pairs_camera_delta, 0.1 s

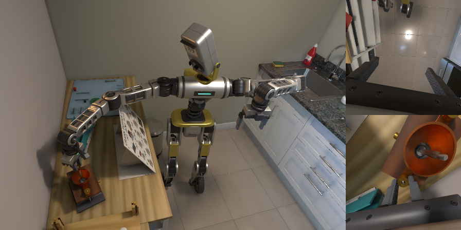R -464 250 1064, -9 75 66, -22 63 -75, 24. L 369 56 1055, -8 75 65, 99 0 13, 110. Base. Camera 1047, 8 -75 -66

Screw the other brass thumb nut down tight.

R: position x=+0 y=+0 z=+0 rotation rx=-2.4 ry=+21.4 rz=+18.7 grip=-9 | L: position x=+0 y=+0 z=+0 | base forward=+0 left=+0 turn_left=+0.0
